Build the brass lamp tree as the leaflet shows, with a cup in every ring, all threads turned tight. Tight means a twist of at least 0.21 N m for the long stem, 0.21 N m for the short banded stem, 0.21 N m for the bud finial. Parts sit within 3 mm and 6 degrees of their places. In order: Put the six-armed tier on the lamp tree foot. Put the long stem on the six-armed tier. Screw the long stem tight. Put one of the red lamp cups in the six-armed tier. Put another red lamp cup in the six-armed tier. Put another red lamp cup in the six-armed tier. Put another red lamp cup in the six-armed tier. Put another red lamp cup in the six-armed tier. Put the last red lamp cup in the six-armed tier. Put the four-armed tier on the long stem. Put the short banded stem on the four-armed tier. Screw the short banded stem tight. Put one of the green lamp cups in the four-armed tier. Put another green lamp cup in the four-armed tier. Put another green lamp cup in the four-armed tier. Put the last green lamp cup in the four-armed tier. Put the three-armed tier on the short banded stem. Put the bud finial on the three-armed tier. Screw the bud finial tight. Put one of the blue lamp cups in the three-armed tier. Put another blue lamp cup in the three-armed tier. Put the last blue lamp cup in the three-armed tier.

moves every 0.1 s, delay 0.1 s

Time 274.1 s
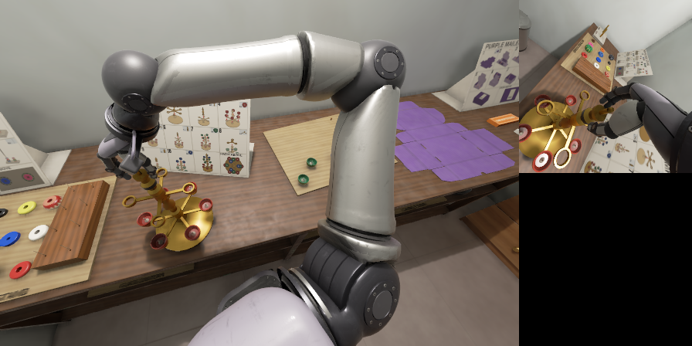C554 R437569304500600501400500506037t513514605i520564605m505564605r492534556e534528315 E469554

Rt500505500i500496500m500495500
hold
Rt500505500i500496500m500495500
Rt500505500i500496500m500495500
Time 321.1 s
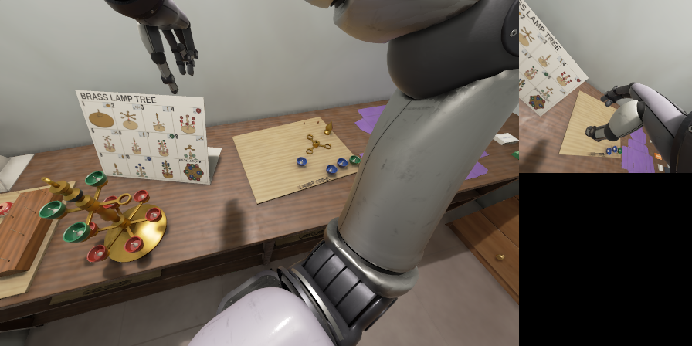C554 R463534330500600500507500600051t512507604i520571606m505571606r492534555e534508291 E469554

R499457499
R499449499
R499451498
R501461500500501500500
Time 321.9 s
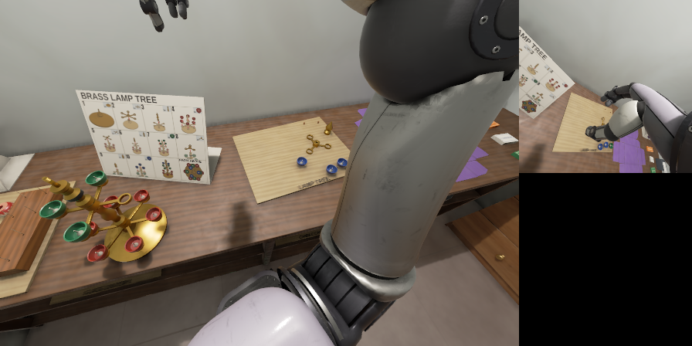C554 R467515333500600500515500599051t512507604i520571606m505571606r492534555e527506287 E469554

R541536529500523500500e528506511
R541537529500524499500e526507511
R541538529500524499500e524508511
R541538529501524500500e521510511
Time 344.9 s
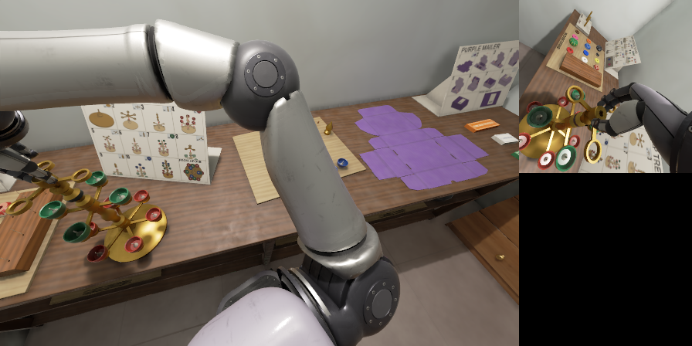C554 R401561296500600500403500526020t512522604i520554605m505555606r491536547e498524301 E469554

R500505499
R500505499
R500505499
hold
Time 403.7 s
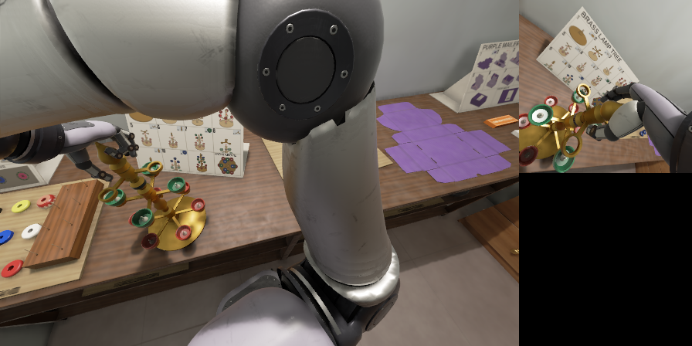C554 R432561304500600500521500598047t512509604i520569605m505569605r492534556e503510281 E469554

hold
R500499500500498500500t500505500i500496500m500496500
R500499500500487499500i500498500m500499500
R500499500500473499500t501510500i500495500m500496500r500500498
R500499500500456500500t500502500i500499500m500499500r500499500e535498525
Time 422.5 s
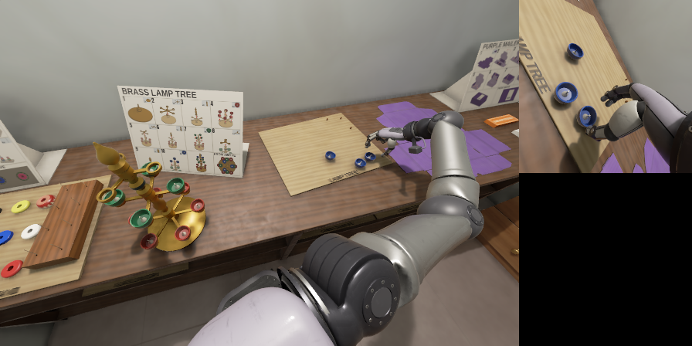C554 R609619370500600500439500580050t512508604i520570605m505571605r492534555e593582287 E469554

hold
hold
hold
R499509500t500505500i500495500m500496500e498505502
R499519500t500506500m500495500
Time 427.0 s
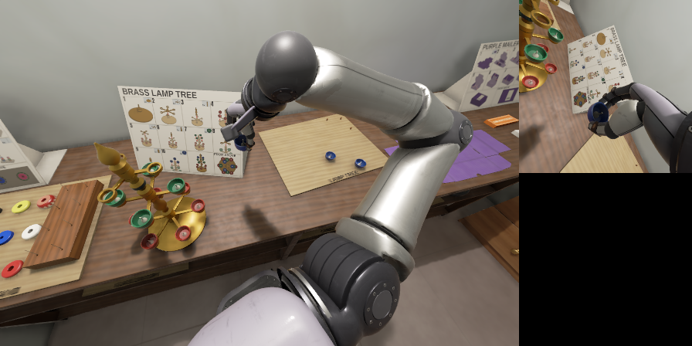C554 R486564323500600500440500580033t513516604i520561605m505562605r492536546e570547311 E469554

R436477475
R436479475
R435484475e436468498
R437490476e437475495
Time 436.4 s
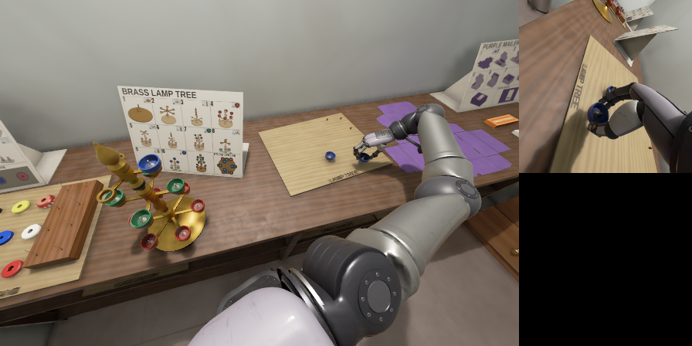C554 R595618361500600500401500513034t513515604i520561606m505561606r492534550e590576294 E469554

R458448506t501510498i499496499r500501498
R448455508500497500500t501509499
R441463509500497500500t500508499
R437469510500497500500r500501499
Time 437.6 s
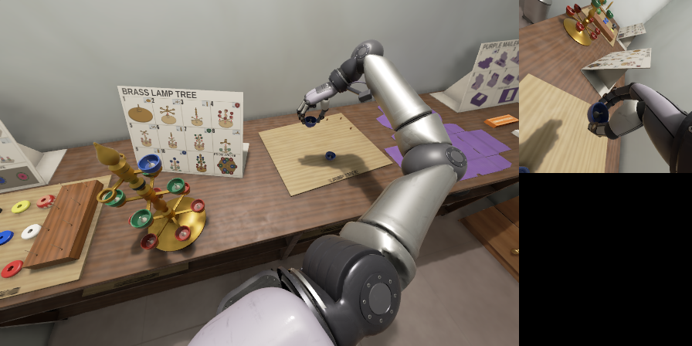C554 R536586372501600500400501502033t513515604i521561605m505561605r492536547e581564306 E469554

R432480505500496501500t501510499m500495499
R432480500500496501500t501511498
R433480495501496501500t501512498m500494498
R434479490501497500500t501508499i499497500m500495499
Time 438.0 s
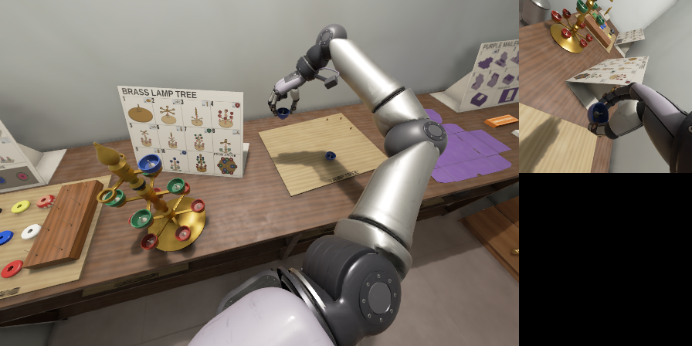C554 R513579373500600500400500497034t512515604i521561605m505561606r492536547e571557314 E469554

R434479484501497500500
R435479478500496500500
R438479472500496501500
R440479468500496501500e475486507
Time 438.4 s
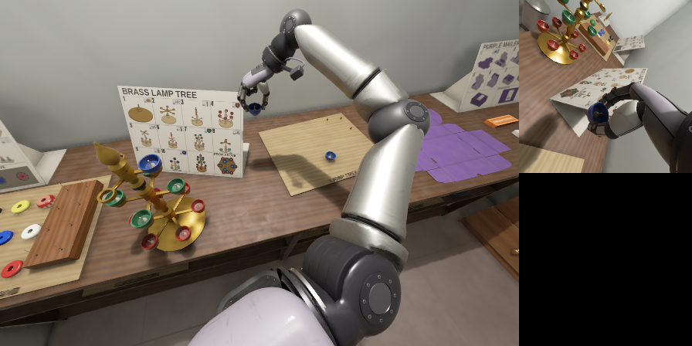C554 R491572368501600500400501493034t513515604i520561606m505561606r492536547e561550318 E469554

R443480463500497501500
R445481459500496500500
R447481457
R448480455500496500500
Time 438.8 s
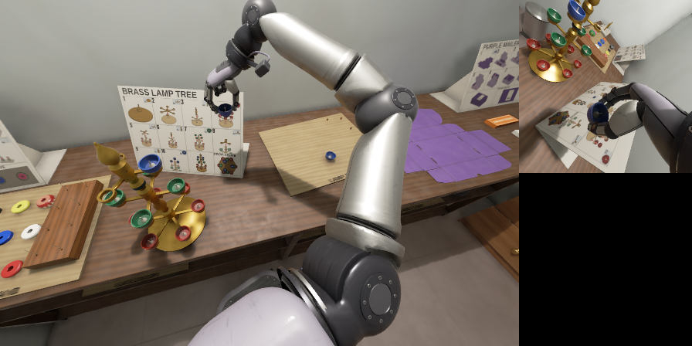C554 R472566355500600500401500489034t513515604i520561606m505561606r492536547e553545320 E469554

R448481455e472483500
R448481455500496501500e468483500
R448481455500496501500e465483498
R448481455500496500500e462481495
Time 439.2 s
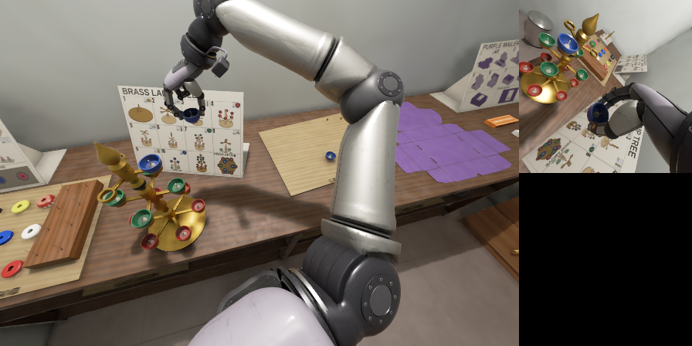C554 R454559341500600500401500485034t513515604i520561606m505561606r492536547e543538320 E469554

R447482454500497500500e460482493
R447485454500497500500
R447489453500497501500
R449495455500497501500
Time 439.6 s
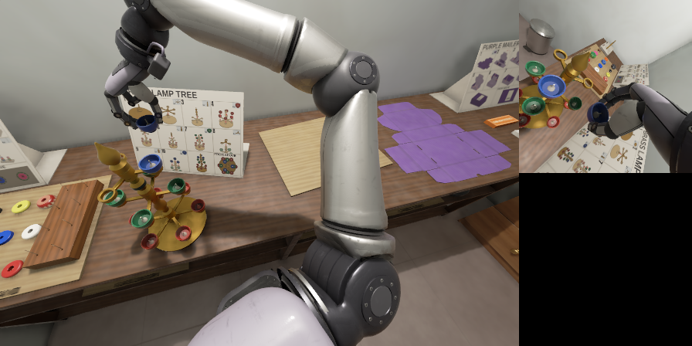C554 R437554325501600500402501481034t513515604i520561606m505561606r492536547e530532318 E469554

R458507463500497500500
R471517474
R484517486
hold
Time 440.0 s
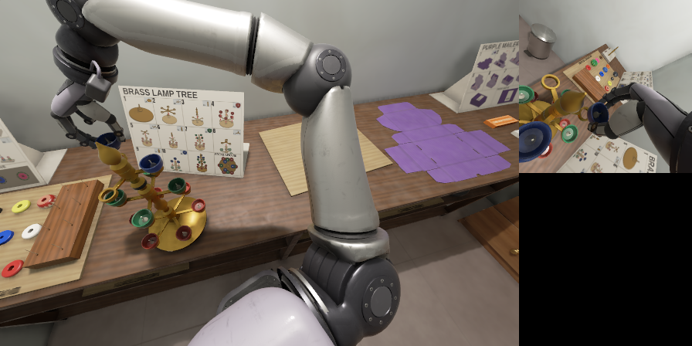C554 R424556314501600500402501478034t513515604i520561606m505561606r492536547e518529314 E469554

hold
hold
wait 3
R501500499
hold
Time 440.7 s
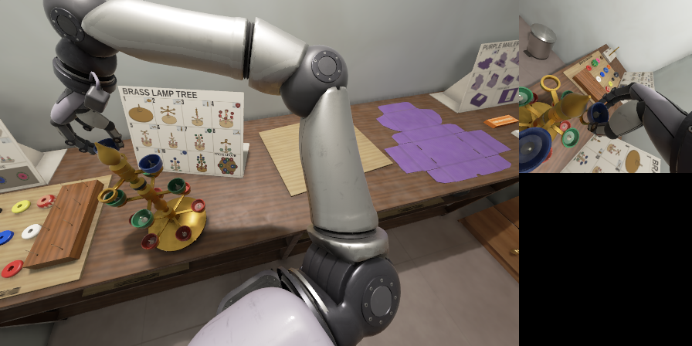C554 R422558313501600500402501478034t513515604i520561606m505561606r492536547e517529314 E469554

hold
hold
hold
R499503498t499508499
R499507497
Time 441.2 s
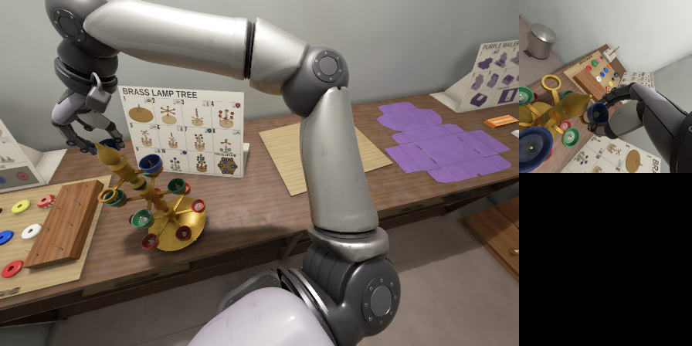C554 R423558313501600500402500478034t513515604i520561606m505561606r492536547e517529314 E469554

R499511497
R500511498
R500508499
R500505499500500501500e501505504
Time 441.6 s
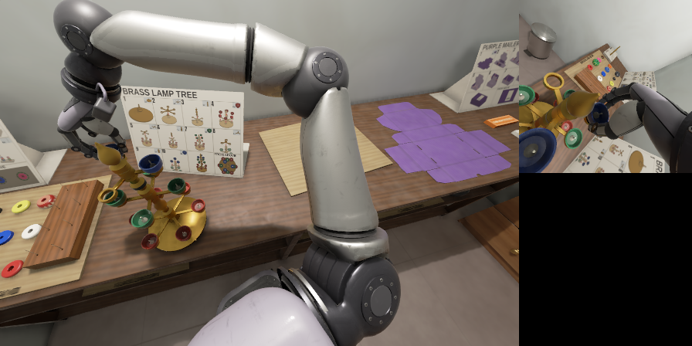C554 R423562312501600500402501478034t512515604i520561606m505561606r492536547e517530315 E469554

R500503499
hold
hold
hold
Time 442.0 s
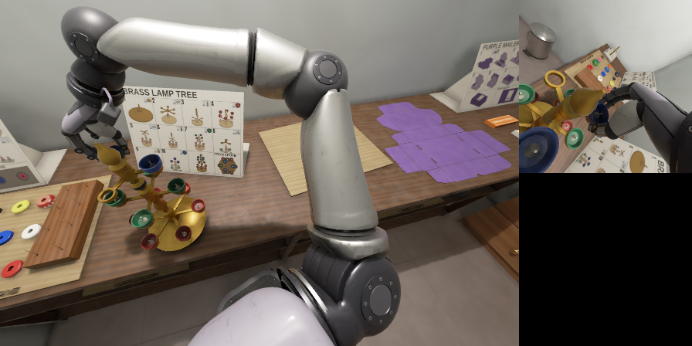C554 R423563313500600500402500478034t512515604i520561606m505561606r492536547e518531316 E469554

R499499499t501504499i500498499m500498499
R499498499t501500500i500501500m500499500
R499493499t500499500i500502500m500502500
R501485499t500498500i500503500m500503500
R507473501t499496500i500504500m500504500
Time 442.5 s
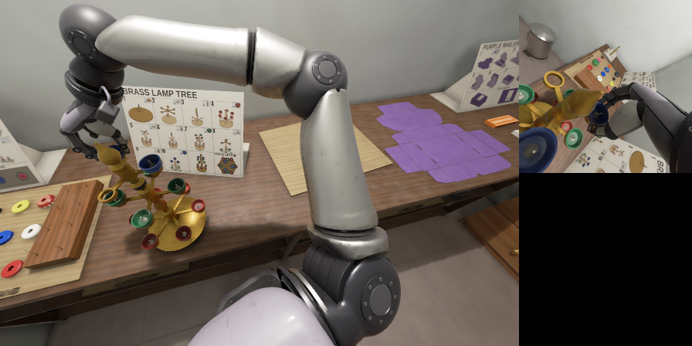C554 R422562313500600500402500478037t512513604i520562606m505563606r492536547e518531316 E469554

R516465505t500493500i500509500m500508500r500499502
R533472512t500496500i500507500r500499504
R549486518r500499504
R560502522r500499505e554512510
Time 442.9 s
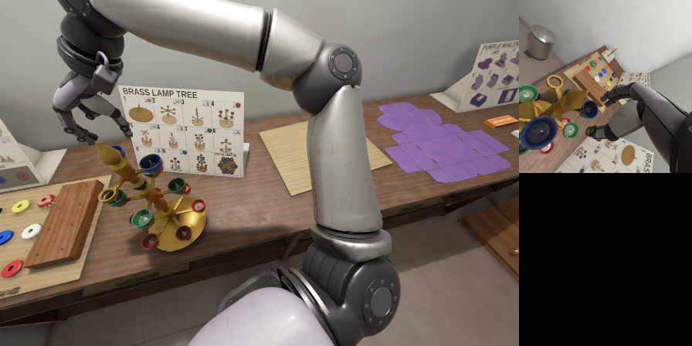C554 R429552315500600500402500478050t512508604i520571606m506570606r492535550e521528315 E469554

R563512524r500499504e558518510
R563518524500501499500r500499504e558523508
R562522523
R561523522
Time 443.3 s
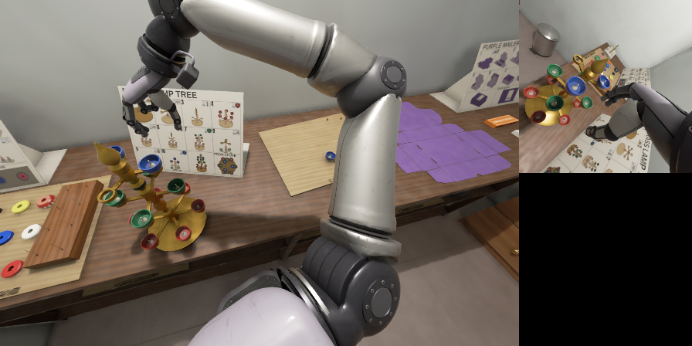C554 R451556324499600500402499479051t512508604i520571605m506571606r492534555e540533318 E469554

R561524522
R561523523
R560524523
R560523523500501499500
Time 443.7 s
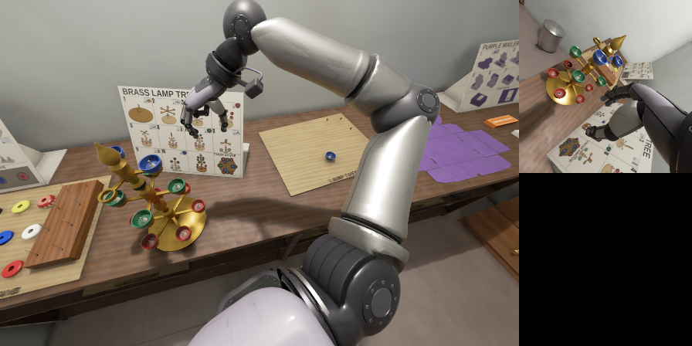C554 R472565332499600500402500479051t512508604i520571605m506571606r492534555e558543317 E469554

R561524522
R561523522
R561524523
R560523523
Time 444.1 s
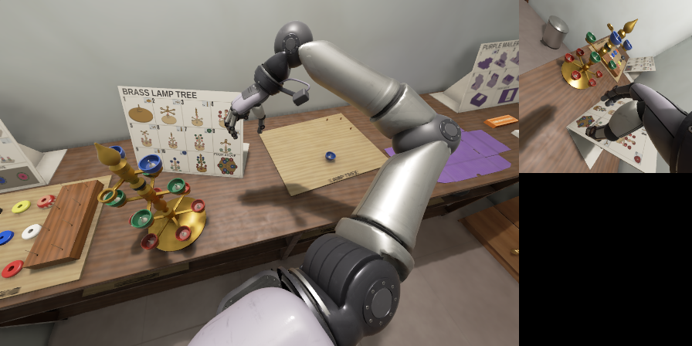C554 R493573340500600500402500480051t512508604i520571605m506571606r492534555e572553312 E469554

R560524523500501500500
R561524523
R561524523
R561523523
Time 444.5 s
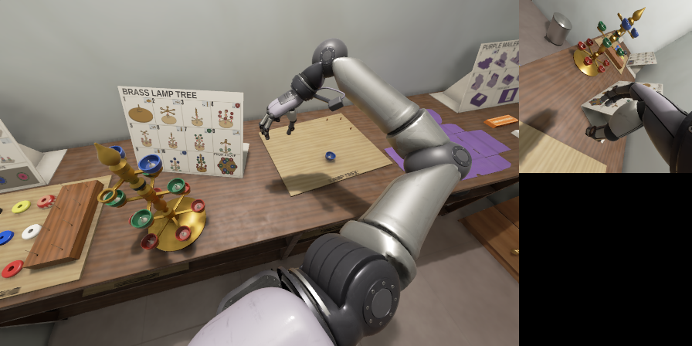C554 R513581349499600500402499481051t512508604i520571605m506571606r492534555e581562306 E469554

R560523524
R560524523
R560524523500501499500
R560526523
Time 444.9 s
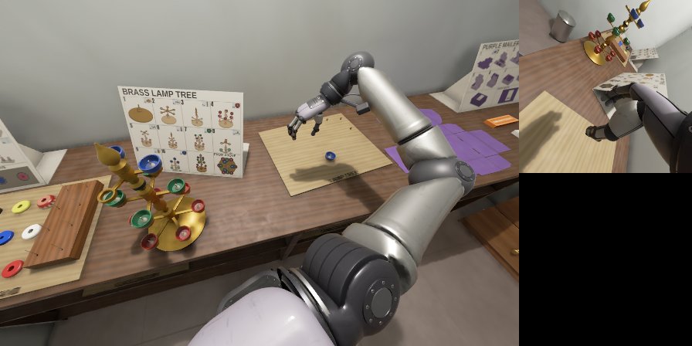C554 R534589357499600500402499481051t512508604i520571605m506571606r492534555e586568301 E469554

R560528523
R558531522
R555535521
R549542519501501499500
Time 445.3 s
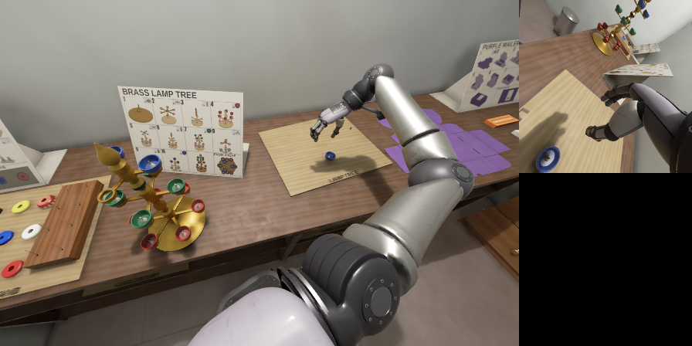C554 R555599365499600500402499482051t512508604i520571605m506571606r492534555e586570301 E469554

R542547516
R529548512
R517543507
R507529503
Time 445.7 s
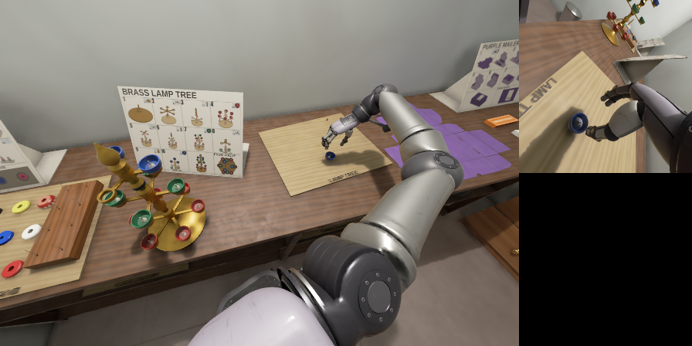C554 R568615370499600500402499482051t512508604i520571605m506571606r492534555e583569304 E469554

hold
hold
hold
hold
hold
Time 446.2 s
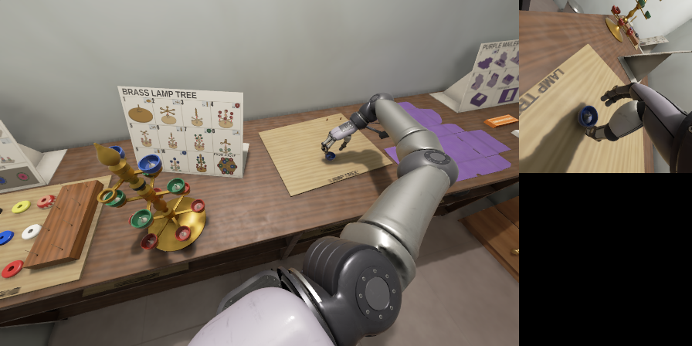C554 R569621371500600500402500483051t512508604i520571605m506571606r492534555e582569306 E469554

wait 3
R498508499t501505500i500495500m500495499
R498517499
R499522499t500505500i500495500m500495500
R499519499t500504500i500495500m500495500
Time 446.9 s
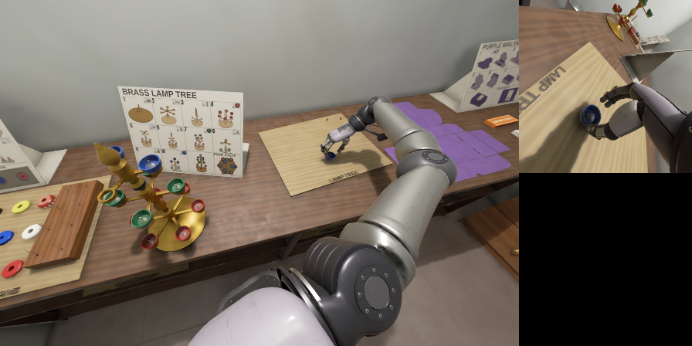C554 R569624371500600500402500483043t513512604i520567605m505567605r492534555e582569306 E469554

R499512499t500504500i500495500m500495500
Rt500504500i500494500m500495500
Rt500499500i500494500m500498500
R500500499t500503500i499498500
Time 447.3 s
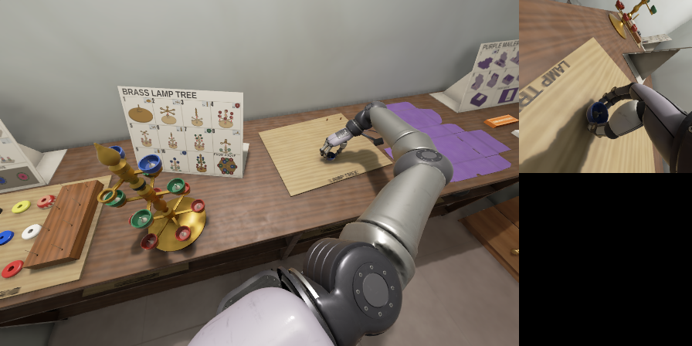C554 R569628371500600500402500483035t513514605i520562606m505562605r492534555e581570307 E469554

Rt501508499i499498499m500497499r500500498
Rt501514498i499497499m500496499
Rt501512498i499495499r500500497
R499498499t501512498i499493499m500494499
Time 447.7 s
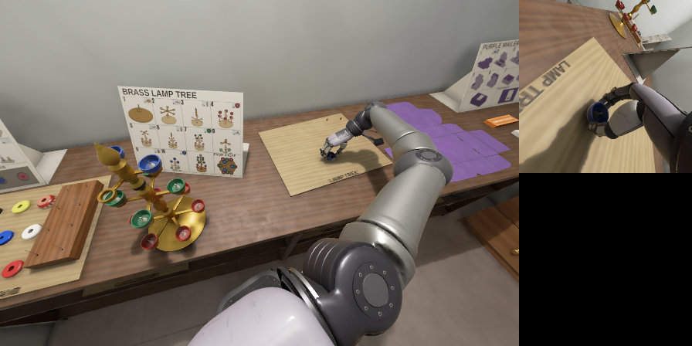C554 R569629371500600500402500483034t513515604i520562605m505562605r492534554e581570307 E469554

R499493499r500500498
R498485499m500494498r500500498
R493472494
R487462487500499500500t500512498r500500498
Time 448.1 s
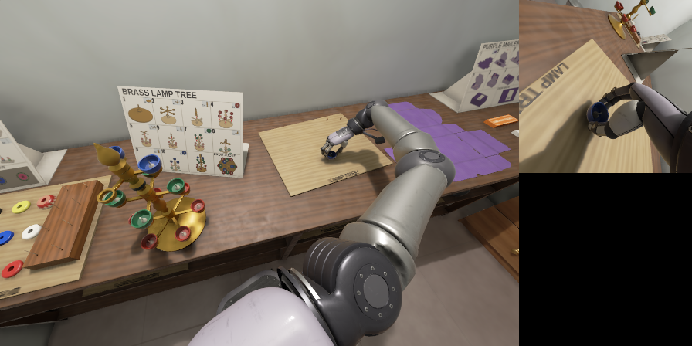C554 R569626371500600500402500483033t513515604i520561605m506562605r492534551e581570306 E469554

R477456476
R469456467500498500500i500494499r500500498
R463458461500498500500e519516471
R460460458500497500500
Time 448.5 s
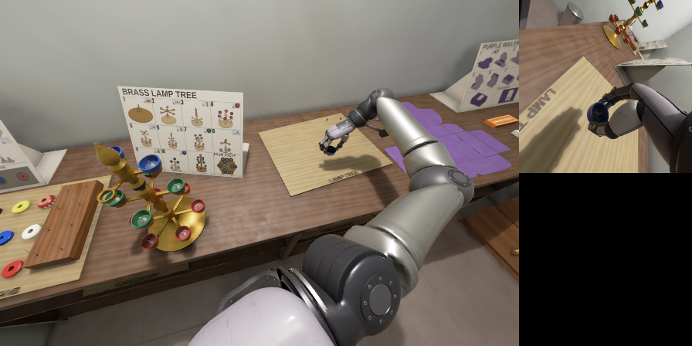C554 R561612363500600501402500481033t512515604i520561605m506562605r492534549e588573298 E469554

R459462456r500501499
R458463456499497500500
R458464456499497500500
R457465456499497500500t501512498r499501499
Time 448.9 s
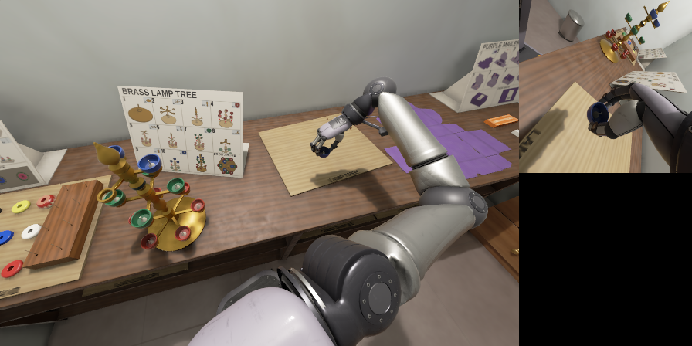C554 R548599349500600501402501478033t512515604i521561605m506562605r492535548e592577290 E469554

R457465455499497500500
R457464455499497501500
R456464456499497501500
R455464457499497501500
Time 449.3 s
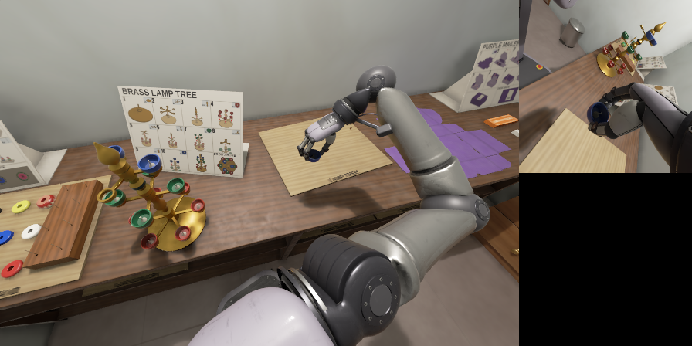C554 R534587334501600501403501476033t512515604i521561605m506562605r491536547e593578289 E469554

R454465459498497500500
R452464461498497500500
R451464464499497500500
R449464466499497501500
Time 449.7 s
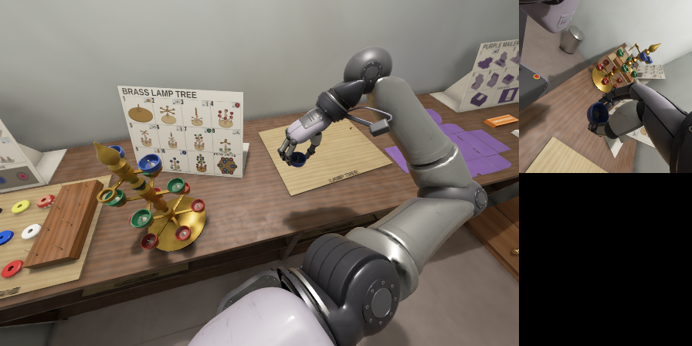C554 R519575320501600501404501473033t512515604i521561605m506562605r491536547e590573294 E469554

R447464469499497501500
R446464472499497501500
R445463475500497501500
R444464477500497501500
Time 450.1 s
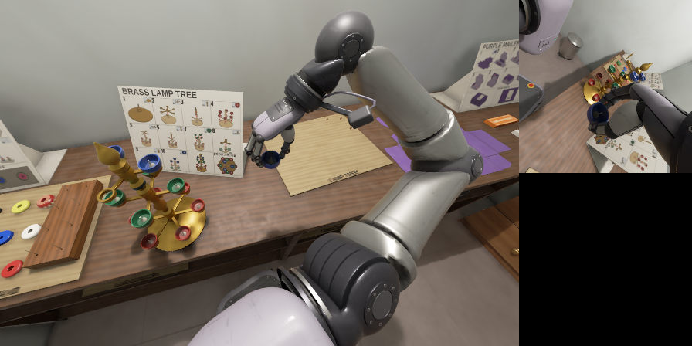C554 R501562310500600500405501469033t512515604i521561605m506562605r491536547e583561304 E469554

R442464480
R441465483499497500500
R441465485e448457515
R441465486500497500500
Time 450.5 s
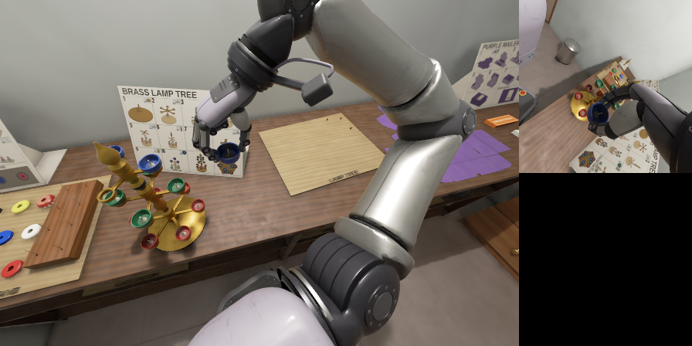C554 R482550303501600500406501466033t512515604i521561605m506562605r491536547e569544311 E469554

R441465486500498501500
R440465486500497501500
R440466486
R439469486500497501500
